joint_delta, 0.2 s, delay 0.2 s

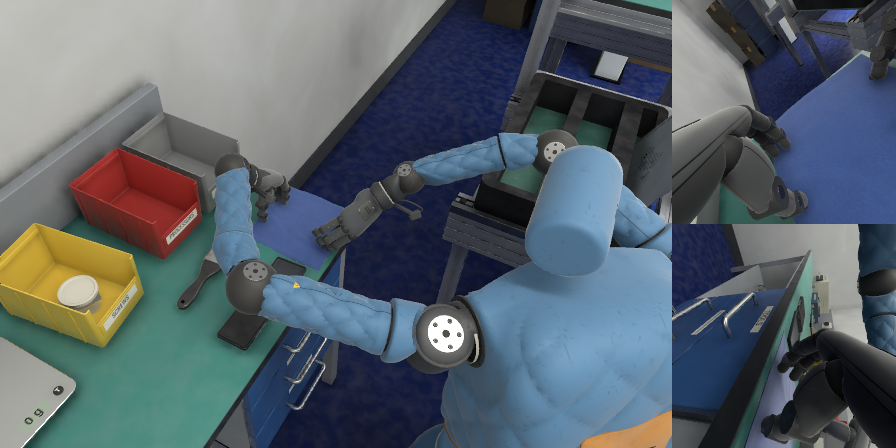R joints 134 -22 -126 66 -151 -22 -139, 532 312 18, 45 53 -71, -69 72 10, 55, tips 17 11 124, 27 82 125, 6 83 124, -16 83 121. L joints -51 115 67 76 124 -61 -44, 651 425 17, 1 0 -100, -69 73 -1, 55, tips 17 -11 124, 27 -82 125, 6 -83 125, -16 -83 121. Torso joints 140. Camera -278 590 978, 64 -23 -73, -30 -95 3

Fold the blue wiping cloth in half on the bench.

R494496497490499495500501t501500500i500500500m500500500r500500500 L495498499498503503494499t499500500i500499500m500500500r500500500
